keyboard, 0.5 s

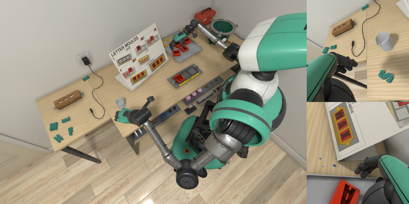R 182 839 957, 1 100 0, -99 1 -11, 68, tips 15 5 125, 24 88 125, 6 88 125, -10 40 66, -21 39 59. L -136 742 300, 0 100 0, 86 0 -51, 96, tips 15 12 123, 21 -106 124, 4 -106 125, -13 -107 122, -28 -104 102. Base. Camera 1713, -1 88 48, 100 1 0

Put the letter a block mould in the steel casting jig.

R> f12 w6 q1 x1
